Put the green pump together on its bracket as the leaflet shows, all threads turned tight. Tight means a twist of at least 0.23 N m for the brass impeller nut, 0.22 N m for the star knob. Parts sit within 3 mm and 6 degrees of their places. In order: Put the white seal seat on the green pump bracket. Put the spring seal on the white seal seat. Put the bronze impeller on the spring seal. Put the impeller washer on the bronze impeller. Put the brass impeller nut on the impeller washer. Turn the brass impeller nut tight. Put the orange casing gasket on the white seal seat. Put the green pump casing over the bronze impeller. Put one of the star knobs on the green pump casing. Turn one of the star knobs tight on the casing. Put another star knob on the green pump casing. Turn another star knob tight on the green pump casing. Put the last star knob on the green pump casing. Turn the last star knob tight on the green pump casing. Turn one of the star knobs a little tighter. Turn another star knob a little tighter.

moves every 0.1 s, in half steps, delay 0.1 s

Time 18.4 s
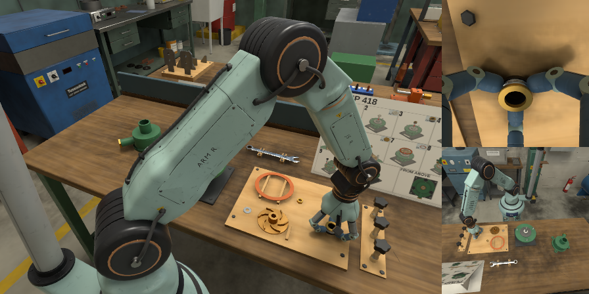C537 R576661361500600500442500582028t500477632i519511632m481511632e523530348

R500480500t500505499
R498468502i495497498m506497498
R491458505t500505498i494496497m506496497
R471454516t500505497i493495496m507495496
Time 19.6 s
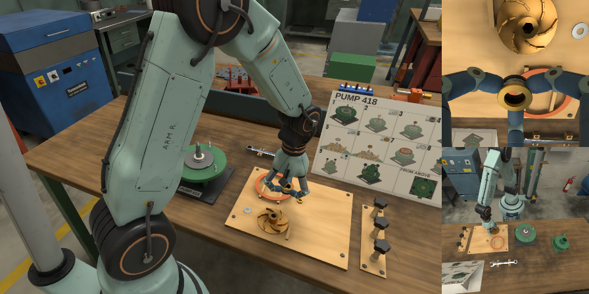C537 R543637381501600500442501582026t500478632i518510632m482511632e492511348

R401456559
R399454561
R401456559
R403458559
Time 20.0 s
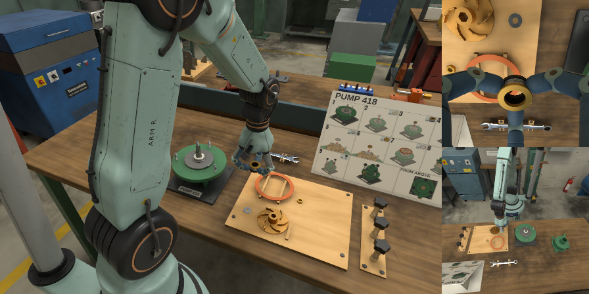C537 R524628392501600500442501582026t500478632i518510632m482511632e478506345

R401456561
R401456561502502502500
R401456559
R406466558
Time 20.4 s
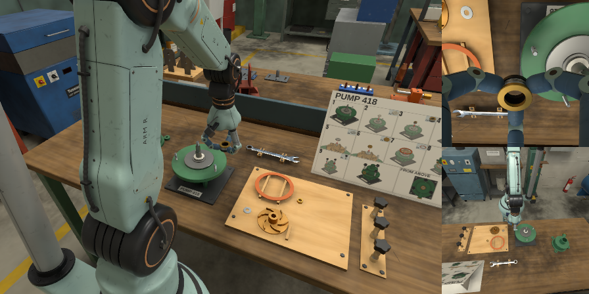C537 R499618407502600500443501582026t500478632i518510632m482511632e471504342

R414484553
R439510539
R466534523t500507496i492495495m507493494
R487534508
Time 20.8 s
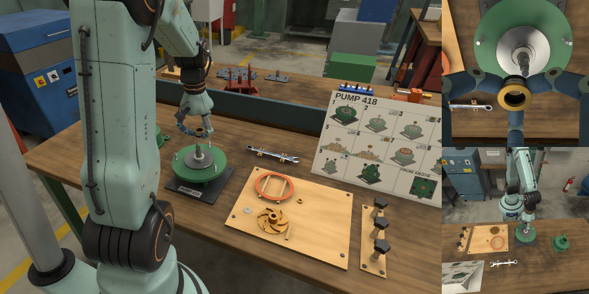C537 R481614418501600500443501582026t500478632i518510632m482511632e469505345

R496518501500500502500
hold
hold
R502520502
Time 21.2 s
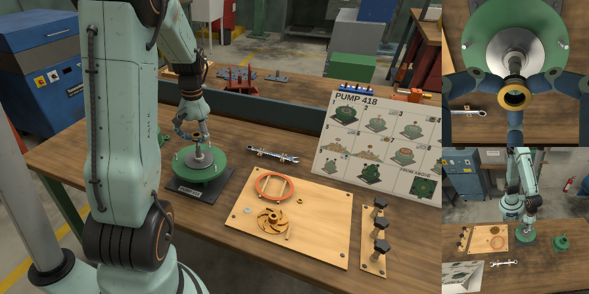C537 R480619419501600500443501582026t500478632i519510632m482510632e469506348

R502540502
R502550502
R500550500
R500548498
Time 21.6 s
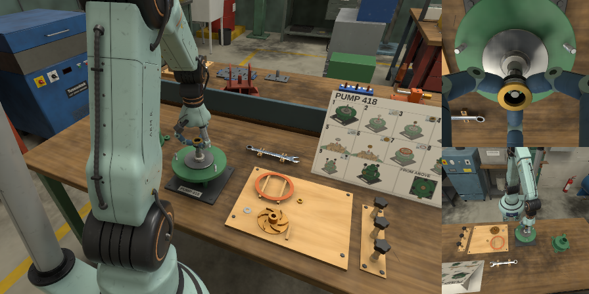C537 R480626419500600500443500582026t500478632i519510632m482510632e470507353

R500542500
R500532500
R500520500
R500510500
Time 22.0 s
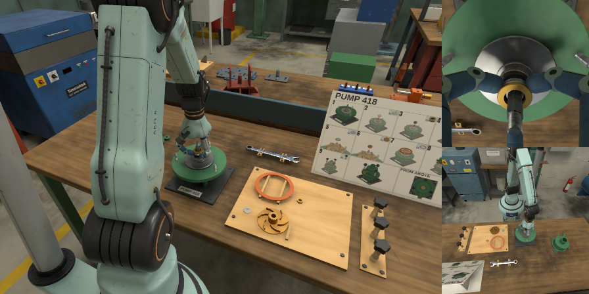C537 R480635419500600500443501582026t500478632i519510632m482510632e471510359

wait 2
Rt500503498i496497498m504497498
R500500498t500500501i499500500m501500500
Rt500498500i502501500m498501500
R500500500t500496500i504502500m496502500
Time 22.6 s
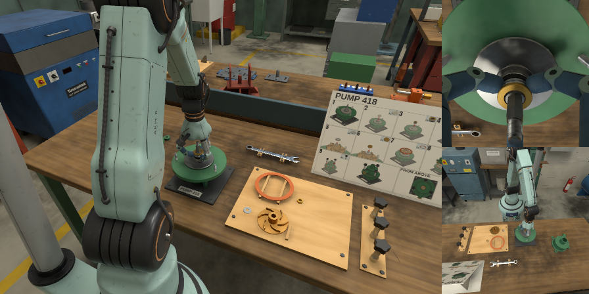C537 R480637419500600500443500582027t500478632i519510632m482510632e471510359

Rt500491501i507504500m493504500
Rt500494500i506504500
hold
hold
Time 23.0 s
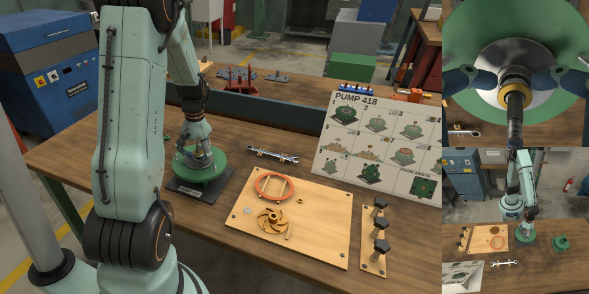C537 R480637419500600500443500582041t500470633i524513632m476513632e471510359

hold
hold
R500482500
R500454500
R503428496
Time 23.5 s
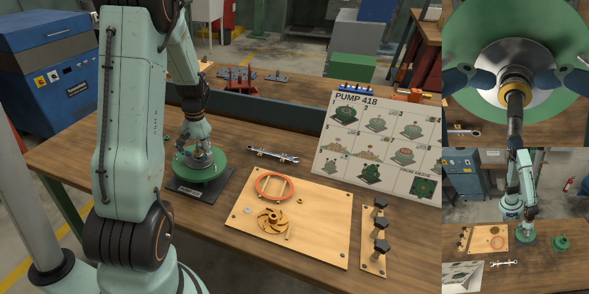C537 R480635419500600500443500582044t500470632i526515632m474514633e471510358

R508408491
R521418481
R542452466
R561492451498502500500
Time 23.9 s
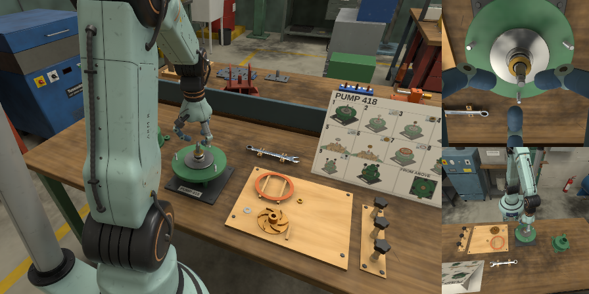C537 R482618417500600500443500582044t500470632i526515632m474514633e469505346

R575528437
R584550430500502500500
R586558429
R586562429500502498500
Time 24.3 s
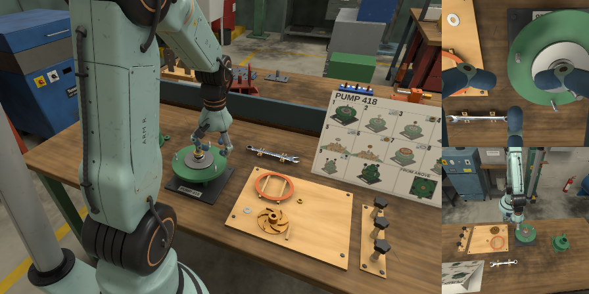C537 R496620406500600500444500583044t500470632i526515632m474515633e471504341

R589564425498502498500
R589564425498502498500
R589564425498502498500
R586562429
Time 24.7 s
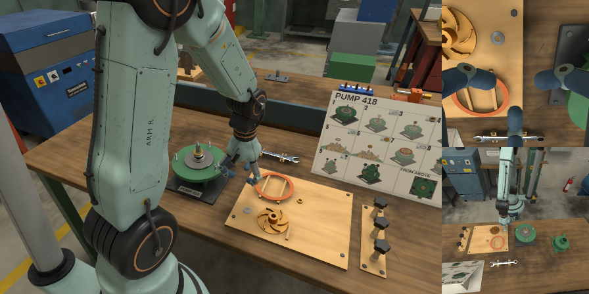C537 R517635387499600500445499583044t500470632i526515632m474515633e479506345

R584562429500502498500
R573558439
R549548459
R526534480
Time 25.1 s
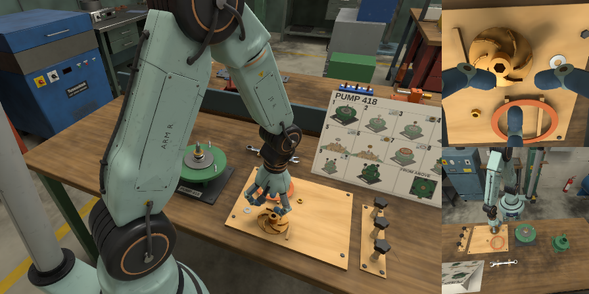C537 R535648372499600501446499584044t500470632i526515632m474515633e494512349

hold
hold
R500500500
hold
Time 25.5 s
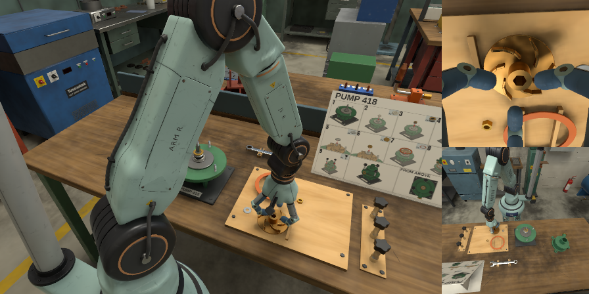C537 R538652370500600500446500584044t500470632i526515632m474515633e498514350

R498506500498506500500
R492514501498516500500
R490520500500516500500
R494522499500508500500
